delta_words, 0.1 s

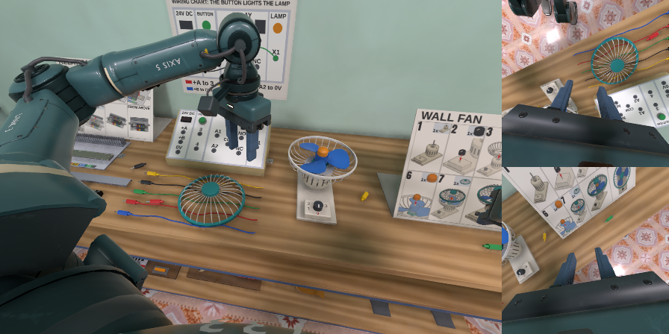R 418 323 224, 36 79 50, 82 0 -58, 36. L -18 292 393, 0 100 0, -69 0 72, 46. Base. Head 34 41. Camera 542, 0 66 75, 100 0 0

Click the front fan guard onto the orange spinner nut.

R down 1 away 1 tipaway 0 L right 1 down 1 away 2 tipaway 0 B481492523
